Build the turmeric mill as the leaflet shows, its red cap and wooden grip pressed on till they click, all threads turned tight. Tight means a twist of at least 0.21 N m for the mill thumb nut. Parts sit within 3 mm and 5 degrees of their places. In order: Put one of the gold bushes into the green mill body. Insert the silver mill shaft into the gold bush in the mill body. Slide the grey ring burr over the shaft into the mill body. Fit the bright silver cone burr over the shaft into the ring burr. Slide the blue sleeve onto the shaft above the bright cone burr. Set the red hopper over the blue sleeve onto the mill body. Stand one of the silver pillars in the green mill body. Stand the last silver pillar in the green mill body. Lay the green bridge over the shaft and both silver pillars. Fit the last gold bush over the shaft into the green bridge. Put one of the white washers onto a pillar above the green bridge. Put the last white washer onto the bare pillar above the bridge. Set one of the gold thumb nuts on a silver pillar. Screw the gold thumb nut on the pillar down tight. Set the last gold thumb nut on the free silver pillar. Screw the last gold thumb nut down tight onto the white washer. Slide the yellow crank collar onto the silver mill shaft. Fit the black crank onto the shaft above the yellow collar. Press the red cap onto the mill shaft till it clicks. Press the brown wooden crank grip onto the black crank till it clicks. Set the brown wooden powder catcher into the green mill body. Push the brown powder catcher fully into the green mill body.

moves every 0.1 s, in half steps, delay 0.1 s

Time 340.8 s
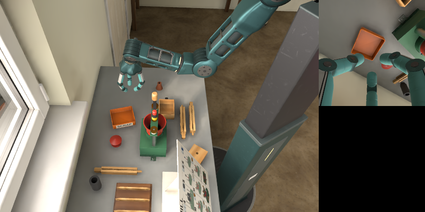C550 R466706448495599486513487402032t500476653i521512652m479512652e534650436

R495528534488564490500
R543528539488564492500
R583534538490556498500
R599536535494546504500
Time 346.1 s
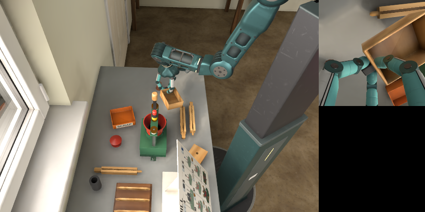C550 R513728468500598483450485415012t500486652i511506650m486508651e565663439

R502476498512436510500m526483481
R502478498512438508500m526483481
R500476498510436506500m526483481
R502476498510436506500m526483481
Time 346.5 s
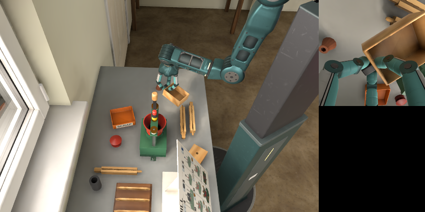C550 R513723467500600491494491401012t500486652i511506650m486508651e574664435

R500476498512436504500m526482481
R502480498512442504500t499522487m526482480
R502482498510450502500t499522487m526482481
R502486498506462500500t499522487m526482481
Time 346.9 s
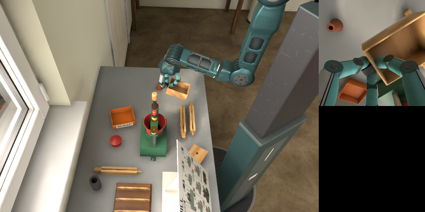C550 R513719467500600499535499406012t500486652i511506650m486508651e582664432

R500490500504472500500t499522487m526482481
R500494500502484500500t499522487m526482481
R500498500t499522487m526482481
Rt499522487i479488486m526481481
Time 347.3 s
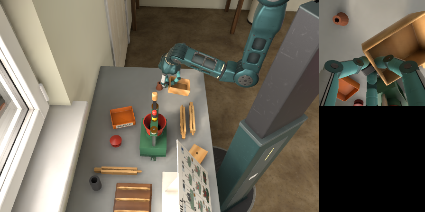C550 R513717467500600501547501412012t500486652i511506650m486508651e584664432

Rt499522487m526481480
Rt499522487m526481480 B500500501
Rt499522487m526481481 B503500509
Rt499522487m525481480 B509500525
Rt499522487m526481480 B515501545
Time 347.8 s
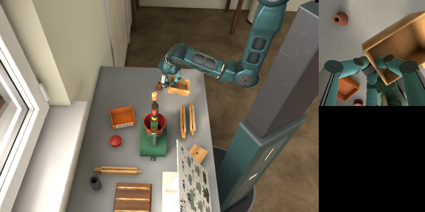C550 R512717467500600501548501412012t500486652i511506650m486508651e583664433

R496502502t499522487m526481480 B520501561
Rt499522486m526481480 B523502570
Rt499522486m526480480 B525502572
Rt499522487m526480480 B524502570
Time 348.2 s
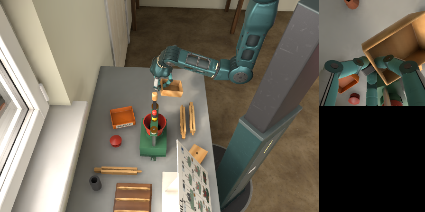C550 R500717460500600500562500422012t500486651i511506650m486508651e575664438

R500498498t499522487m526480480 B520501561
Rt499522487i480489487m526480480 B515501547
Rt499522487i480489487m526480480 B509501529
Rt499522487i480489487m526480480
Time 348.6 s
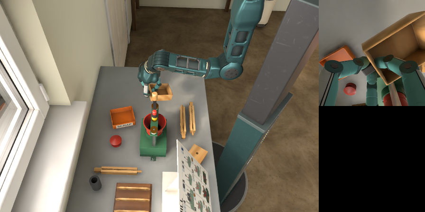C550 R489717451500600500574500432012t500486651i511507650m486508651e568664441

R504498501t499523486i480489487m526480479
Rt499523486m526480479
Rt499523486m526480479
Rt499522486m526480479
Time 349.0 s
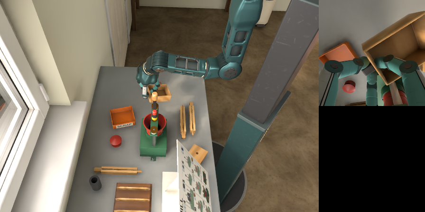C550 R490717451500600501574501433012t500486651i511507650m486508651e568664441

Rt499522487m526479479
Rt499523487m526479479
Rt499523487m526479479
Rt499523486i481489488m526479479
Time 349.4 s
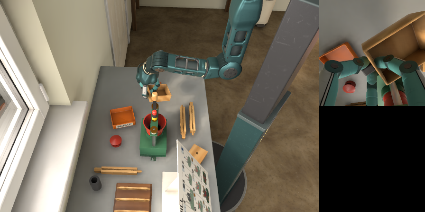C550 R489717451500600500574500433012t500486652i511507650m486508651e568664441

Rt499523486m526479479
R500498500t499523486m526479478
R500480496t499523486m526479478
R498456488t499523486m526479478
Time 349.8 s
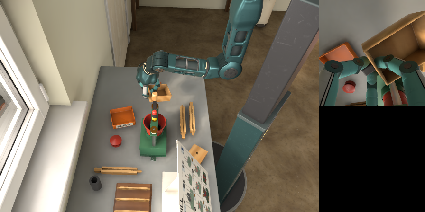C550 R489717451500600500574500433012t500486652i511507651m486508651e568664441

R499430480t499523486i481490488m526479478
R499410476500498500500t499523486m526479478
R498396471t499523486m526479479
R497392469499498502500t499523486m526479479
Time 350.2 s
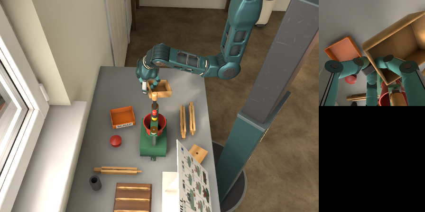C550 R489701447499600501575501433012t500486652i511507651m486508651e564664441

R498396461500496504500t499523486m526479479
R498408450502496505500t499523486i482490489m526479479
R501432427501494509500t499523486m526479479
R501458404499494513500t498523486m526479479
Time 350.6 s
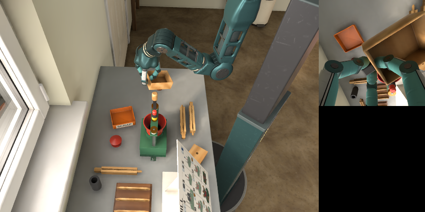C550 R489683440496600501576504435012t500486652i511507651m486508651e557664440

R505478388498494516500t498523486i482490489m526478478
R509486385497496518500t498523486i482490489m526478478
R515490392493500523500t498523486i482490489m526478478
R518492400487506527500t498523486i482490489m526478479
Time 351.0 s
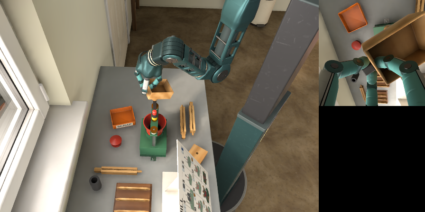C550 R490677415482598500577514438012t500486652i512507651m486508651e555663434

R520496422478518530500t498523486m525478479
R519500447466530532500t498523486m526478479
R516502465455536527500t498523485i482490489m526478478
R514504475447536520500t498523485i483491489m526478478
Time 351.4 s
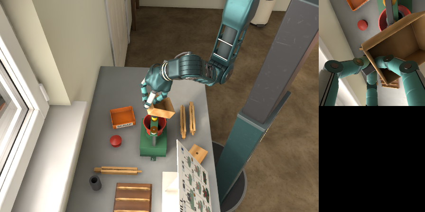C550 R493676401463592490566519427012t500486652i512507651m486508651e559664436

R511506478444536512500t498523486i483491490m525478479
R509508482442536505500t498522487i483491490m524478480
R508508484442536499500t498522487i483491490m525478480
R509508488442536494500t498522487i483491490m525478479
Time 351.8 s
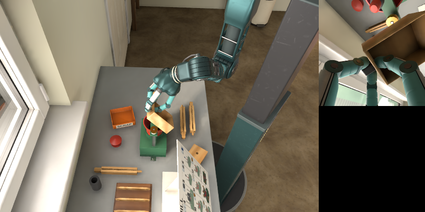C550 R495677395448578466541488409012t500486651i512507651m486508651e567664445

R508508490443538491500t498522486i483491490m525478478
R509508493445538487500t498522486i483491490m525478478
R507506492446538483500t498522486i483491490m525478478
R507504492450538480500t498523486i483491490m525478479
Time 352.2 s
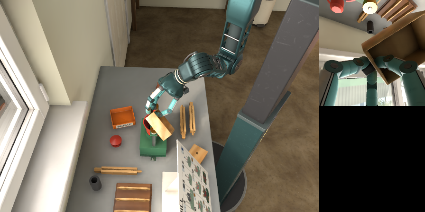C550 R497678393442566452514451414012t500486651i512507651m486508651e571664449

R507504492450540478500t498523486i483491490m524478479
R507504494451540476500t498523486i484491490m524478479
R507504494453540473500t498522486m524478479
R507504494453540471500t498522486m524478479
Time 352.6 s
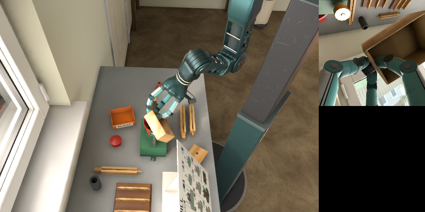C550 R498679391437557448483424437012t500486651i512507651m486508651e574663450

R507504494454540469500t498523487i484491491m525478479
R507504494457540468500t498523487m525478479
R507502494458540464500t498523486i484492491m524478479
R507502494461540463500t498523486m525477479
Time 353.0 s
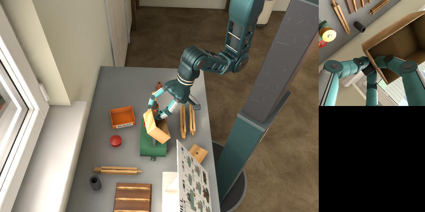C550 R499680390434555449452417472012t500486651i512507651m486508651e576663450

R506500496462540461500t498523486m525477479
R507500494464538460500t498523486m525477479
R507500494465538458500t498523486i484492491m525477479
R507500494467540457500t498523486i484492491m525477479
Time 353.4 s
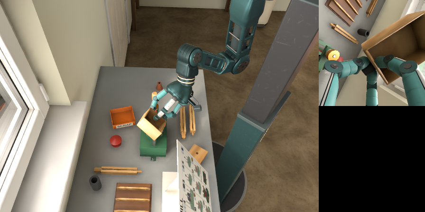C550 R501680389436560452427432510012t500486651i512507651m486508651e575663448

R508500497471540454500t498523486i484492491m525477479
R508500497473540453500t498523486i485492491m525477479
R508498497476540452500t498523486i485492491m525477478
R509498495477540450500t498523486m524477479
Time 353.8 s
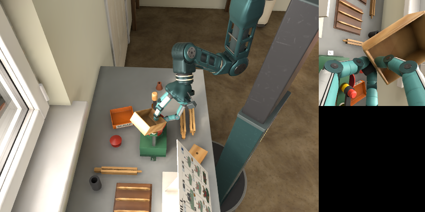C550 R502680388445571456418463544012t500486651i512507651m486508651e573664445

R510498495481538450500t498523486m524477479
R512500498484536447500t498523486m524477479
R513500499489536446500t498523486m525477479
R515500500496538445500t498523486i485492492m525477479
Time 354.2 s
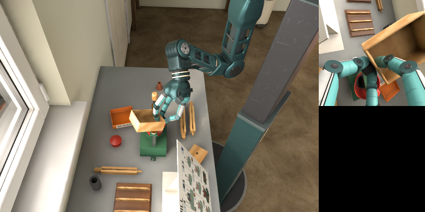C550 R505680388462583459427500568012t500486651i512507651m486508651e568664443

R518498498503540448500t498523486i485492492m524477479
R522498500511540451500t498523486i485492492m524477479
R535500505514536458500t498523486m524477479
R551502513515532467500t498523486m524477479
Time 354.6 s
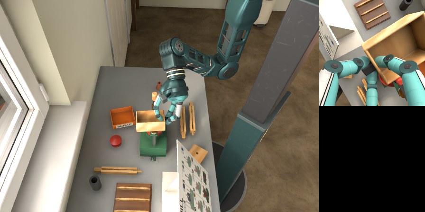C550 R510681388484594470452519586013t500486651i512507651m486508651e563664441

R570512530513520479500t498523486m524477479
R584524548508508490500t498523486m524477479
R587540558510498495500t498523486i485492492m524477479
R580554559517492496500t498523486i485492492m524477479
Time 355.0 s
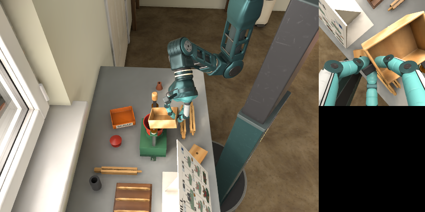C550 R522683393494598479465518592013t500486651i512507651m486508651e572664445

R567566554523484490500t498523486i485492492m524476479
R556574550526476484500t498523486m524476479
R537588536521478485500t498523486m524476479
R522602521515486489500t498523486i485492492m524476479
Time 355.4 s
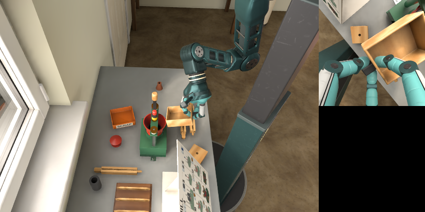C550 R538698407503600494455506589013t500486651i512507651m486508651e587661451

R509610510507492494500t498523486i486492492m524476479
R505612504t498523486m524476479
R501604503500500500500t498523486m524476479
R500594500t498523486m524476479
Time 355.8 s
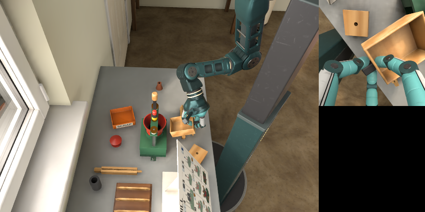C550 R540721409508600499451504587013t500486651i512507652m486508651e587660452

R498572499t498523486m524476479
R498550499t498523486m524476479
R500526500t498523486m524476479
R500512500t498523486m524476479
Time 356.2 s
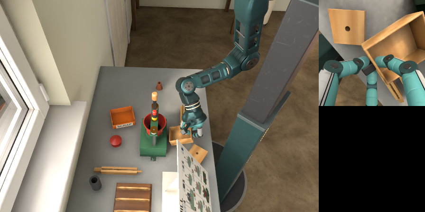C550 R540735409507600500451504587013t500486651i512507652m486508651e585661451

R500504500t498523486i486493492m523476479
Rt498523486m523476479
Rt498523486m524476479
Rt498523486m524476479
Rt498523486m523476479
